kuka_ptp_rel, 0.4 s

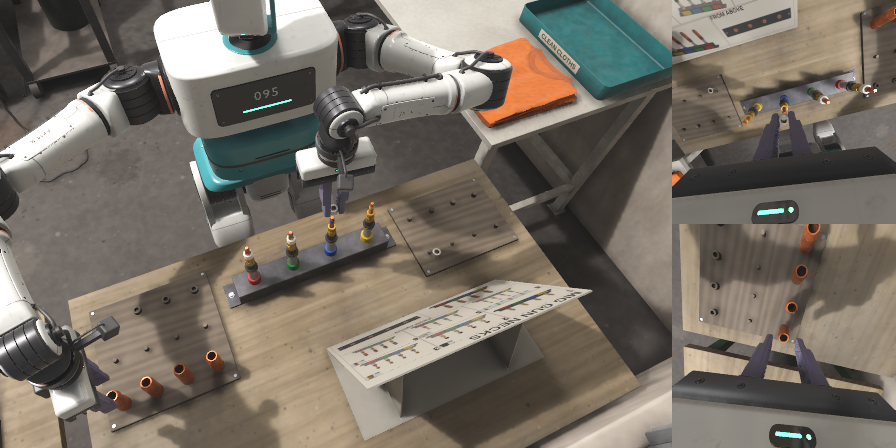R joints 101 58 -99 74 -85 93 -82, 521 -433 106, 0 0 -100, 99 14 0, 42. L joints 107 24 -81 108 111 -100 -98, 362 58 209, 0 0 -100, -8 -100 0, 17. Torso joints 353. Base. Camera 831 -149 991, -47 22 -85, 37 93 3

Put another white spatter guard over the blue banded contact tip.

L: PTP_REL {A1 -0.31, A2 0.01, A3 -0.17, A4 0.23, A5 -0.34, A6 0.26, A7 0.10}
L: GRIP(0.0)
